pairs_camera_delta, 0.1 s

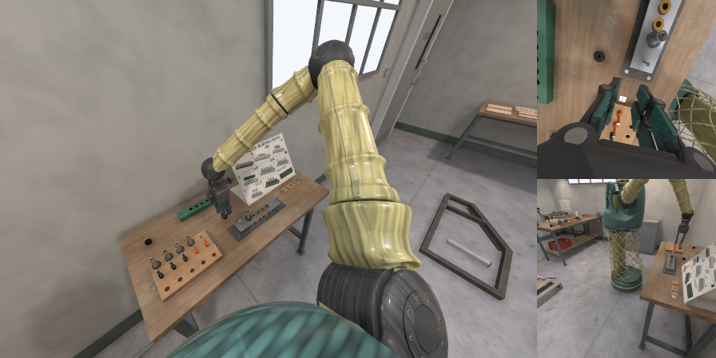R -201 141 805, 0 77 64, 68 47 -57, 28. Base. Camera 1609, 0 -77 -64

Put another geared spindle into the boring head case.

position x=-47 y=+20 z=-13 rotation rx=+0.0 ry=-0.3 rz=+0.0 | base forward=+0 left=+0 turn_left=+0.0
